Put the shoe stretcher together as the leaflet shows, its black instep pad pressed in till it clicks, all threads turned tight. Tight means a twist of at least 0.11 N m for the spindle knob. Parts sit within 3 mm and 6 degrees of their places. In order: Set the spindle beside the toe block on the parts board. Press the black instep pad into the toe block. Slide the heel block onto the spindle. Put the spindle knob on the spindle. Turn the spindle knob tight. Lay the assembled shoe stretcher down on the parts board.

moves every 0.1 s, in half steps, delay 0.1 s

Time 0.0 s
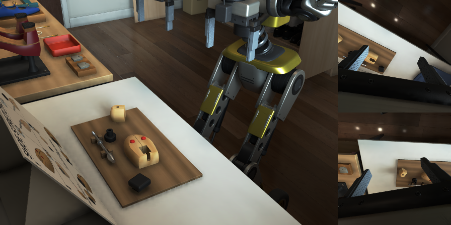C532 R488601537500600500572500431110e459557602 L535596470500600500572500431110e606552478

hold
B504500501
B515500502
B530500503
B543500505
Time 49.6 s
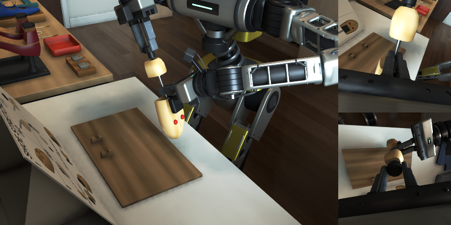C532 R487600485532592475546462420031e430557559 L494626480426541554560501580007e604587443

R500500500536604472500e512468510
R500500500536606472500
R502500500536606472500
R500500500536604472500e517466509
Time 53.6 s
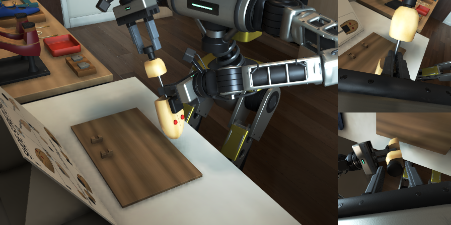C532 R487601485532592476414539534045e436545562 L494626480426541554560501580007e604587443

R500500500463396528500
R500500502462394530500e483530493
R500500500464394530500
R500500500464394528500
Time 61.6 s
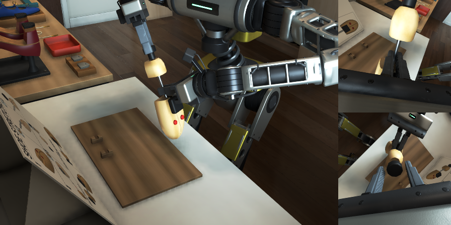C532 R487601485532592475517468407046e428562557 L494626480426541554560501580007e604587443

R500500500464394528500
R500500500464394530500e498520489
R500500500464394528500
R502500500465400526500
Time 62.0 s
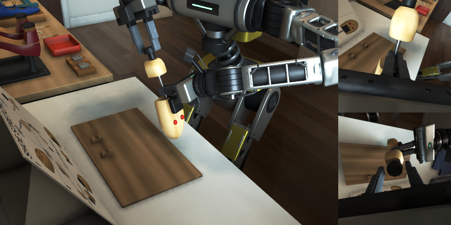C532 R487601485532592475583461461046e427568555 L494626480426541554560501580007e604587443

R500500500469412525500
R500500500481446515500e501504496
R500500500493482505460
R500500500500498500460
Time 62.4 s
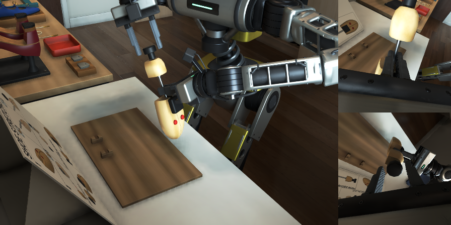C532 R487601485532591475595468505033e427570554 L494626480426541554560501580007e604587443

R500500500502500500467
hold
R500500500502506498500
R500500502509528494500
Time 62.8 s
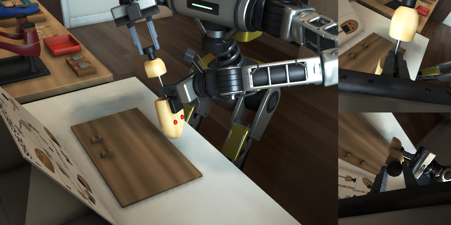C532 R487601485532592475595468503032e427570554 L494626480426540554559500580007e604587443

R500500500517552485500
R500500500526576478500
R500500500533594475500
R502500500535602474500e502474513
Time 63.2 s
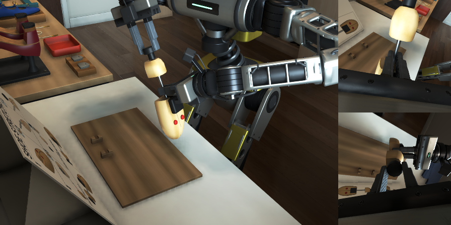C532 R487601485531592475576460448032e427567555 L494626480427541554560500580007e604587443

R500500500536604472500
R500500500534602471500
R500500500534602471500e506472511
R500498500534602471500
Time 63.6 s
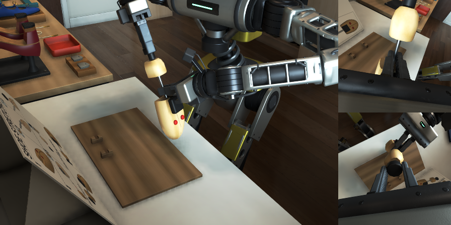C532 R487601485532592476506472404032e429561557 L494626480427541554560501580007e604587443

R502498500534602471500
R500500500535602474500
R500500500535604474500 L500498500502500500500
R500500500533604473500e512468512
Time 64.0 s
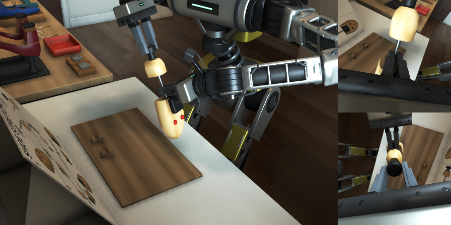C532 R487601485532592476432504426032e430556559 L494626480427541554560501580007e604587443

R500500500533602473500
R500500500533602473500
R500500498535604474500e517464509
R500500500535604474500
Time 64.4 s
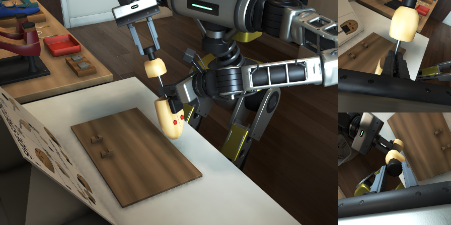C532 R487601485532592476406533499032e433549561 L494626480427541555560500580007e604587443

R500500500535602474500
R500502500535602474500e525462510
R500500500535602474500
R500500500535602474500
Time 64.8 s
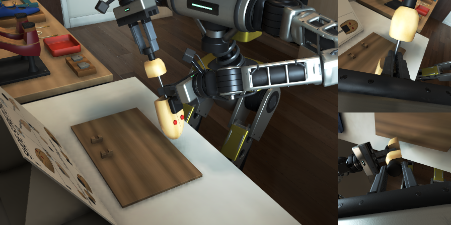C532 R487601485532591476444539573032e438541563 L494626480427541555560500580007e604587443

R500500500535602474500
R500500500535602474500
R502500500535602474500
R500500500535602474500
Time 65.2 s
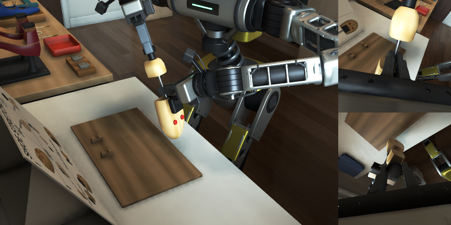C532 R487601485532592475521519596032e445534564 L494626480427541555560500580007e604587443

R500500500535600474500
R500500500531586477500
R500500500523566484500
R500500500512536492500
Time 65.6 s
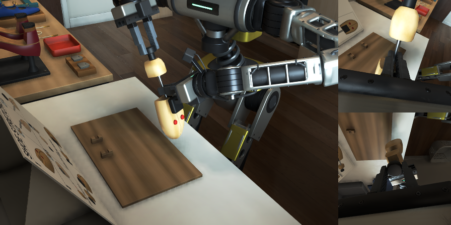C532 R487601485532592475573493569032e451529565 L494626480427541555560500580007e604587443

hold
hold
R500500500500500500514
hold
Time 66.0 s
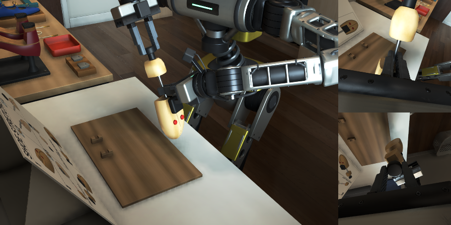C532 R487601485532592475579489561032e453527565 L494626480427541554560500580007e604587443

hold
hold
R500500502498492502500
R500500502486460512500
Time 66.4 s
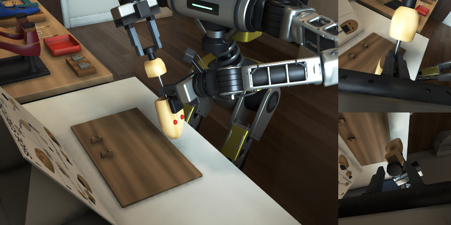C532 R487601485532592475577490562046e452528565 L494626480427541554560500580007e604587443

R500500500474424520500
R500500500467404525500
R500500500464398528500e466530496
R500500500464396530500
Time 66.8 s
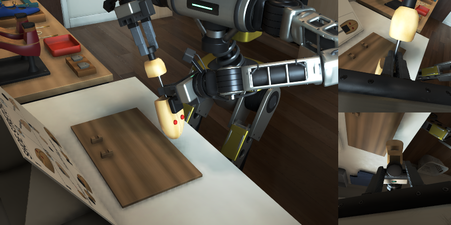C532 R487601485532592476521518596046e445534564 L494626480427541554560500580007e604587443

R500500500463394528500
R500500500463394528500
R500500500464394528500
R502500500464394528500e477532492
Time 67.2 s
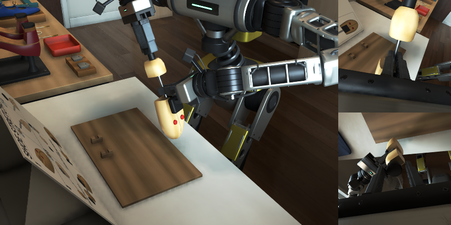C532 R487601485532592476441539571046e437542563 L494626480427541554560500580007e604587443

R500500500463394528500
R500500500463394528500
R500500500464394528500
R500500500464394530500
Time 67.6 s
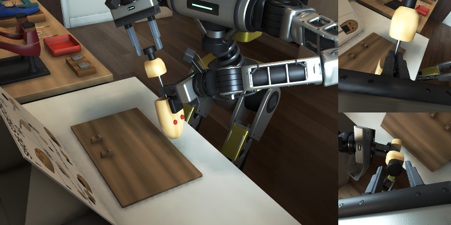C532 R487601485532592476405531493046e433550560 L494626480427541554560500580007e604587443

R500500500463394528500e487526494
R500500500463394528500
R500500500463394528500
R502502500464394528500
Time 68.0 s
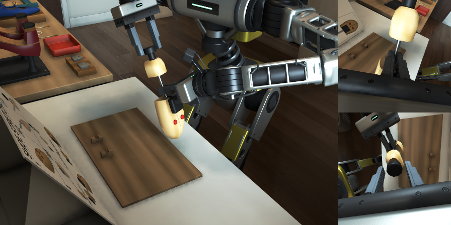C532 R487601485532591475439499421046e430557559 L494626480427541554560500580007e604587443

R502500500464394530500
R500500500464394530500e493522493
R500500502464394528500
R500500500464394528500
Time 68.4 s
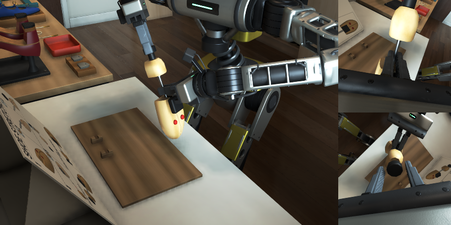C532 R487601485531592475508472404046e429561557 L494626480427541554560500580007e604587443

R500500500463394528500
R502500500463394528500e497520493
R500500500464394528500
R500500500466400529500
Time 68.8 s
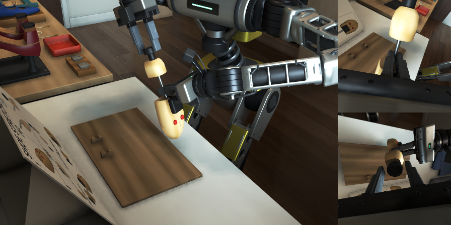C532 R487601485532591475583461462046e427568554 L494626480427541554560500580007e604587443

R500500500469412525500
R502500500481446515500
R500500500493482505460
R500500500500498500460
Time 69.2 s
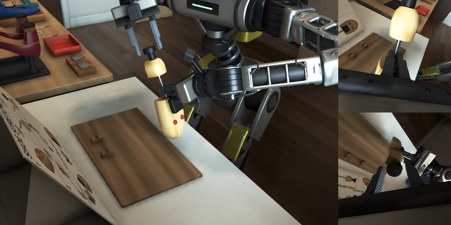C532 R487601485531592475595469506040e427571553 L494626480427541555560500580007e604587443

R500500500500500500460
hold
R500500500502504498500
R500500500510526492500
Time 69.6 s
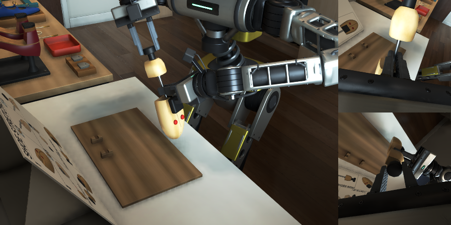C532 R487601485531592475595469504032e427571553 L494626480427541554560500580007e604587443

R500500502519554485500e501484506
R502500502526578478500
R502500500533594473500
R500500500536600472500e505476507
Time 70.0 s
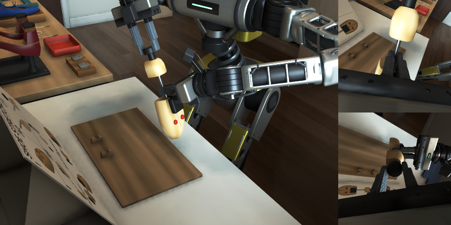C532 R487601485531592475582461457032e427569554 L494626480427541555560500580007e604587443

R500500500534602471500
R500498500534602471500
R500498500534602471500
R500500500534604471500e506472511
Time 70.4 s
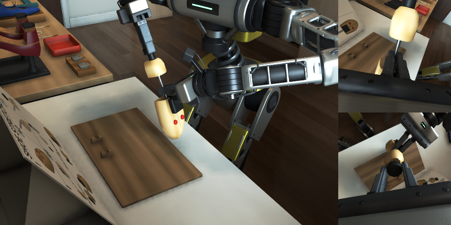C532 R487601485531592476517469406032e428564556 L494626480427541554560500580007e604587443

R500500500534604471500
R500500500533602473500
R500500498533602473500e510470510
R500500498533604473500
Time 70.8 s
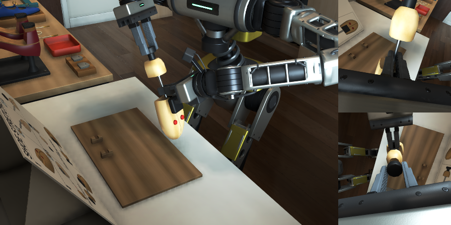C532 R487601485532592476433504426032e430556559 L494626480427541554560501580007e604587443

R500498500533604473500
R500500500533602473500
R500500500535602474500e516464511
R500500500535604474500
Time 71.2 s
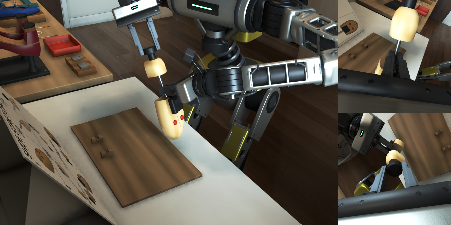C532 R487601485532591476405530488032e432552560 L494626480427540555560500580007e604587443

R500500500535604474500
R500500500535602474500
R500500500535602474500e527460507
R500500500535602474500
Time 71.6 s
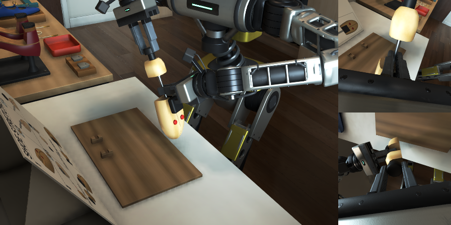C532 R487601485532591475443540572032e437542563 L494626480427540555560500580007e604587443

R500500500535602474500
R500500500537602474500
R500500500537602474500
R500500500535602474500
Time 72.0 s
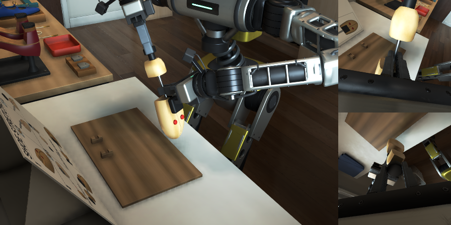C532 R487601485532592475520519596032e444534564 L494626480427540555560500580007e604587443

R500500502533598473500
R500500502529584477500
R502500500524566482500
R502500500514538490500
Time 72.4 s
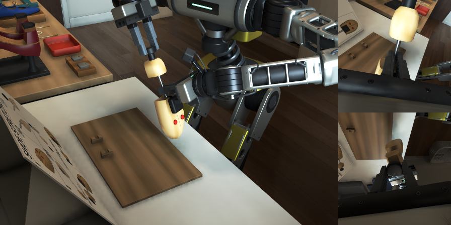C532 R487601485532591475572494569032e450529565 L494626480427541555560500580007e604587442

hold
R500500500
hold
R500500500500498500514
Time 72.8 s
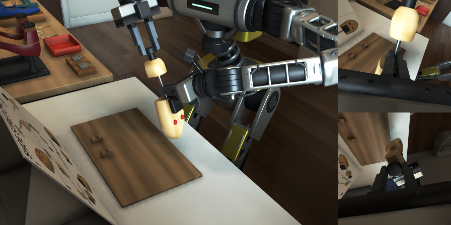C532 R487601485531592475579489561032e452528565 L494626480427540555560500580007e604587443

hold
R500500500500500500500
hold
R500500500498494502500
R500500500488464510500
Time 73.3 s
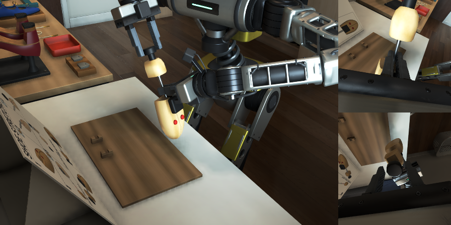C532 R487601485532592475578489561046e452528565 L494626480427541554560500580007e604587443

R500500502476432518500
R500500502469412523500
R500500500467404525500e468528496
R500500500467404527500
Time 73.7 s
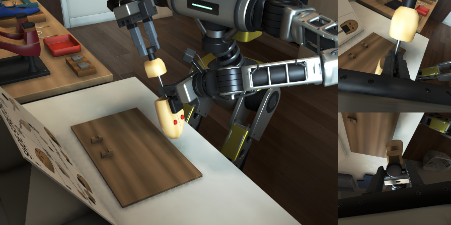C532 R487601485532592475535513593046e445534564 L494626480427541554560500580007e604587443

R500500500467404527500
R500500500467402527500
R500500500467402527500
R500500500467404527500
